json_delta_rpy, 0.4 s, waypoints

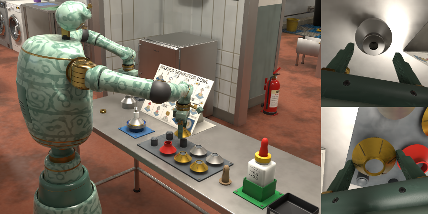R 507 -297 72, 1 1 -100, -70 -71 -1, 79. L 501 291 107, 1 0 -100, 49 -87 0, 75. Base. Camera -401 -1679 873, 46 80 -38, 87 -49 1

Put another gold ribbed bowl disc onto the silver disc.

{"right": {"position": {"x": -29.5, "y": 69.8, "z": 63.1}, "rotation": {"roll": -0.2, "pitch": 0.0, "yaw": 0.4}, "grip": 0.63}, "left": {"position": {"x": 0.1, "y": -0.6, "z": 0.1}, "rotation": {"roll": -0.1, "pitch": 0.1, "yaw": 0.4}}, "base": {"forward": 0.2, "left": 0.2, "turn_left": 0.0}}
